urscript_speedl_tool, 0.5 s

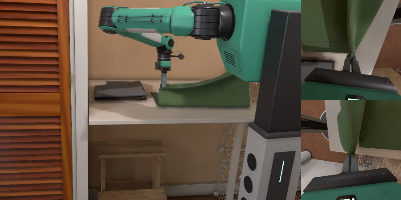R 516 408 1806, 3 99 -17, -38 17 91, 4. L 94 514 1733, 3 98 -19, 13 -19 -97, 5. Base. Camera 620, 2 33 95, 100 -5 0

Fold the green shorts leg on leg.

speedl(in_tool([-0.030, 0.136, -0.001, 0.19, 0.05, 0.12]), a=5) # right
rq_move(253) # right
speedl(in_tool([-0.002, -0.053, -0.005, -0.20, 0.00, -0.06]), a=5) # left
rq_move(246) # left
set_base([0.000, 0.000, 0.000])
